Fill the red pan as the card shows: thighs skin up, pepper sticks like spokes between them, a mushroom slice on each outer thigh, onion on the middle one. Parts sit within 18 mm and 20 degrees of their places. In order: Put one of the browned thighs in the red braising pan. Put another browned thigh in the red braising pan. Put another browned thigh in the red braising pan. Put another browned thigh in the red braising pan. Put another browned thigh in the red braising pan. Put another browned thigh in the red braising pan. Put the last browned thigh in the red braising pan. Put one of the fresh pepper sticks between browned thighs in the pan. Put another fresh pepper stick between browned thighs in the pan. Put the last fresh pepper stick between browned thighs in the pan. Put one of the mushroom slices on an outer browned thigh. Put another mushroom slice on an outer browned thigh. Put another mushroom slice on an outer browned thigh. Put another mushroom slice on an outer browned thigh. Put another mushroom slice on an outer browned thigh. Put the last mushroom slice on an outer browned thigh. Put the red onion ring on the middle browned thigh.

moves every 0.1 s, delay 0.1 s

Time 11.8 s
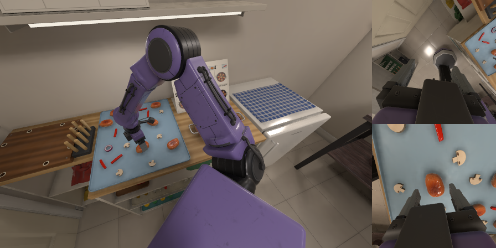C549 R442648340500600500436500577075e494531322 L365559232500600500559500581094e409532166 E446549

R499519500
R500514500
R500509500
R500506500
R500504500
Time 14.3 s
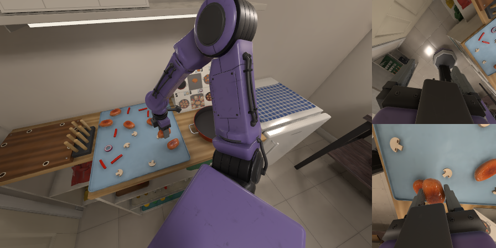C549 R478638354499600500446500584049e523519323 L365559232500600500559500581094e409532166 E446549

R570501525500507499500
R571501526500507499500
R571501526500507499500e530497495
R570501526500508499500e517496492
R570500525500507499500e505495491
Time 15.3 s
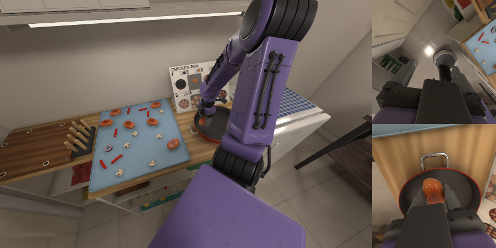C549 R534638375499600500463500593049e541518323 L365559232500600500559500581094e409532166 E446549

R555511521500506499500e498512518
R540515515501504499500e496513519
R524517509e495512517
R512513504e495508512
Re497505507
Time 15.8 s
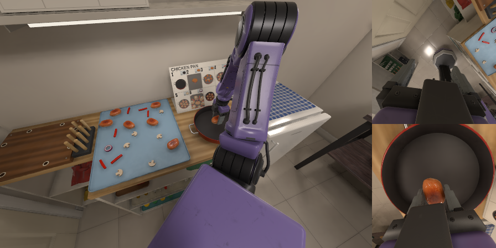C549 R550644380500600500469500595049e540522329 L365559232500600500559500581094e409532166 E446549

hold
R501500500
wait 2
R501503502500501500500
R503508503500502500500e496506508
R505515506500504500500e495511514
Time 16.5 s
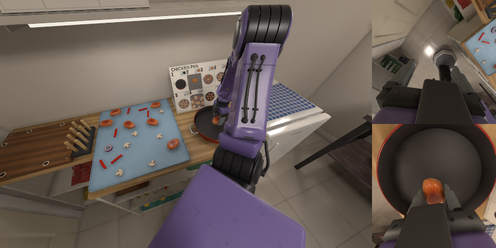C549 R550645381500600500469500595049e540523330 L365559232500600500559500581094e409532166 E446549

R507520507500505500500e496515517
R506521506e500516516
R504520504
R502515502
R500510500
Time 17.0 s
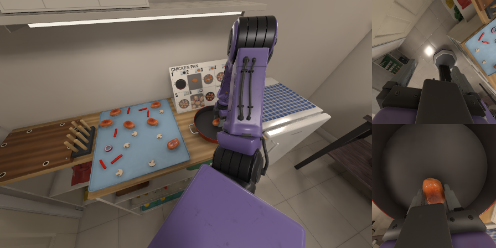C549 R552653383500600500474500597049e539529337 L365559232500600500559500581094e409532166 E446549

R500506500
R499504500500501500515
R500502500
hold
hold
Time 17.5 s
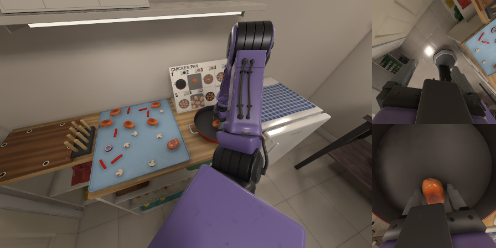C549 R552655383500600500475500597064e540530338 L365559232500600500559500581094e409532166 E446549

R500499500
R500494500
R499486499
R496472497500499500500
R490461493500498500510e485475475
R475459485500495500500e477472469
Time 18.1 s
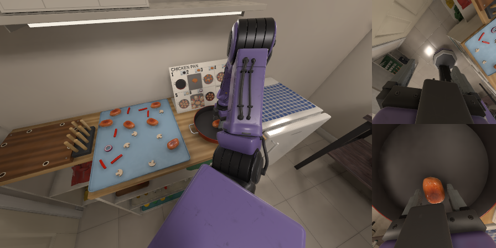C549 R552650383500600500474500597064e538526333 L365559232500600500559500581094e409532166 E446549

R460466477500493500500e472473467
R447479470500490500500e471478469
R441490466499489500500e471483472
R439497465499489500500e472488475
R439500464499489500500e472491476
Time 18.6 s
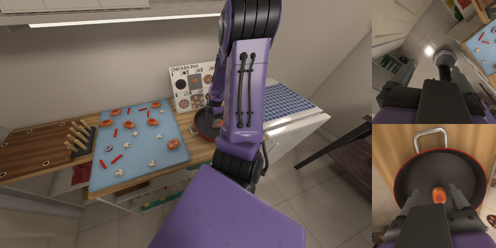C549 R537639374500600501465499594074e529518323 L365560232500600500559500581094e409532166 E446549

R438501464499489501500e473492476
R438501463500488501500
R438501463500488501500
R438501463500489500500
R438501464499489500500
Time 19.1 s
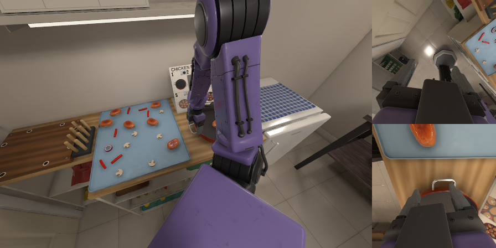C549 R509639359500600501449499586074e515514311 L365559232500600500559500581094e409532166 E446549

R440503465499489501500
R447508469499490501500
R457514475499492501500
R472517484e481509502
R484516491
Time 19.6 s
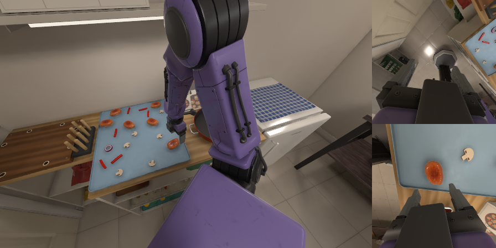C549 R488642347501600500438500578074e505516306 L365559232500600500559500581094e409532167 E446549

R493511497500499501500
hold
hold
hold
R500504500500501500500
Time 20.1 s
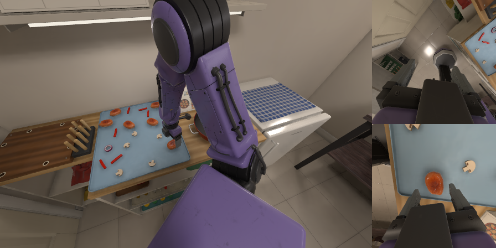C549 R485645345500600500437500578074e503517307 L365559232500600500559500581094e409532166 E446549

R499508500
R499515500500502500500
R499520501500503500500
R499521501
R499519501
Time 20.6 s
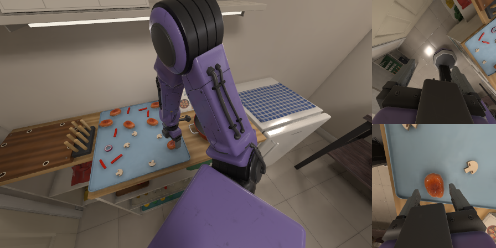C549 R485650345500600500439500579074e500520312 L365559232500600500559500581094e409532166 E446549

R499514500
R500509500
R500505499
R500503500
hold
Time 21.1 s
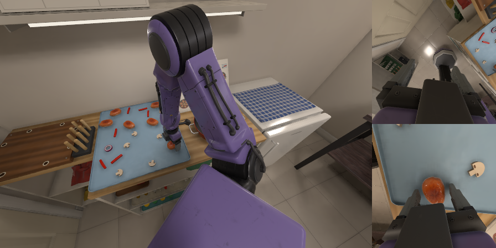C549 R484655345500600500439500580074e499523315 L365559232500600500559500581094e409532166 E446549

hold
hold
R500500500500500500471
hold
hold
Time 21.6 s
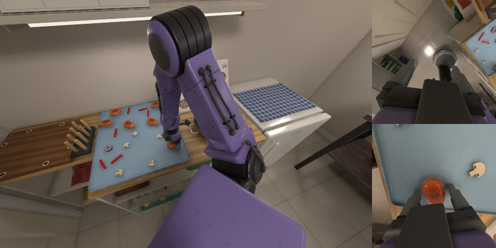C549 R484655345500600500439500580052e499523315 L365559232500600500559500581094e409532166 E446549

hold
R501499500
R501493500
R501485500500500500494
R503470502500501500500
R509458505500502500500
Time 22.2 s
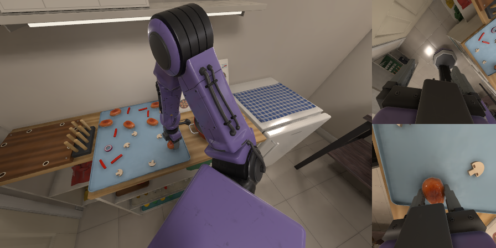C549 R485652345500600500439500580050e501520312 L365559232500600500559500581094e409532166 E446549

R523456515500505500500e526478477
R539464525500508500500e528483489
R552478534499510500500e527491505
R559490539499511500500
R561497541500512500500
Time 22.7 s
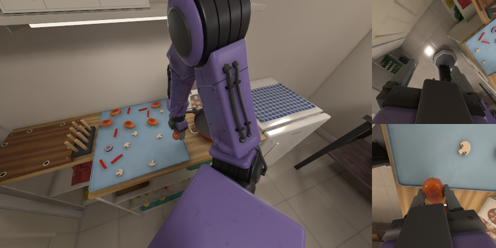C549 R497638354499600500447500585050e512514309 L365559232500600500559500581094e409532167 E446549

R562500541500513499500
R562501540501513499500
R561503539500512499500
R555508535501510499500e519512529
R545514529500508499500
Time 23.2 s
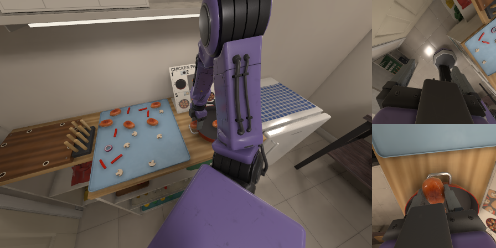C549 R521638370499600500462500592050e523517321 L365559232500600500559500581094e409532166 E446549

R530518519501506499500
R516517510
R507511504
hold
hold
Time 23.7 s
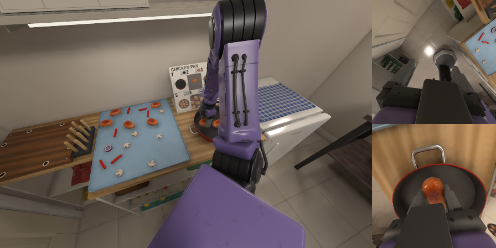C549 R531644376500600500468500595050e526521327 L365559232500600500559500581094e409532166 E446549

R500501500
hold
hold
R500503500500499500500
R501507499500498500500
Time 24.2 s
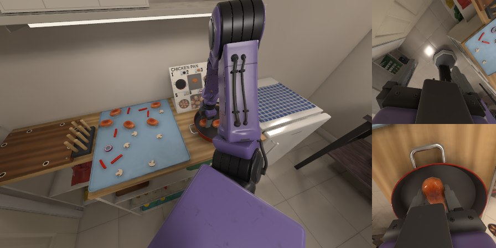C549 R531645376500600500468500595050e526521328 L365559232500600500559500581094e409532166 E446549

R501515499500496500500
R501520499500495500500
R501522499
R501520500500497500500
R500514500
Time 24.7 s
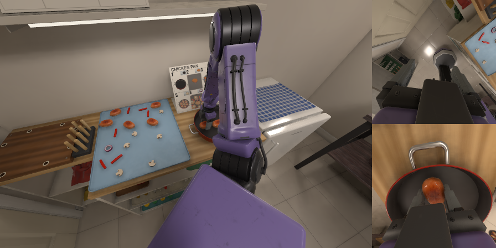C549 R532651376500600500463500593050e527525333 L365559232500600500559500581094e409532166 E446549

R500510499
hold
R500503500500500500515
R500502500
hold
